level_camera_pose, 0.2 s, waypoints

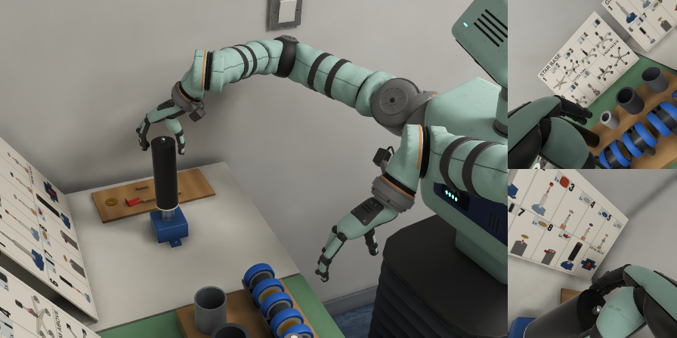R -169 646 1024, 0 100 0, -98 0 21, 64, tips 13 1 105, 17 78 105, 4 78 106. L 162 618 666, 0 100 0, 87 0 50, 81, tips 13 10 103, 18 -89 104, 3 -89 105. Base. Camera 873, 2 56 83, 100 -3 0
R458661506500600500402500521064t500500500i500500500m500500500 L541654416500600500587500550081t500500500i500500500m500500500 B500500500

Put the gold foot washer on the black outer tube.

R458655506501600500402501521064
